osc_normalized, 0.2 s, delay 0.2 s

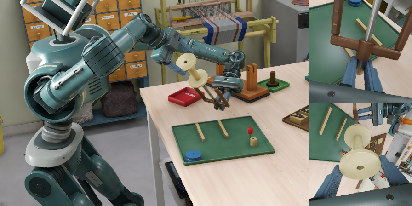R 433 -4 306, 60 34 -72, 30 74 60, 71. L 533 157 63, -33 -71 -62, -88 47 -6, 15. Base. Camera 592 -1475 854, -17 89 -42, 99 14 -8

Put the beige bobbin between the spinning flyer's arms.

[0.066, 0.101, -0.144, 0.000, 0.000, 0.000, -0.05, 0.000, 0.000, 0.000, 0.000, 0.000, 0.000, 1.00, 0.000, 0.000, 0.000]
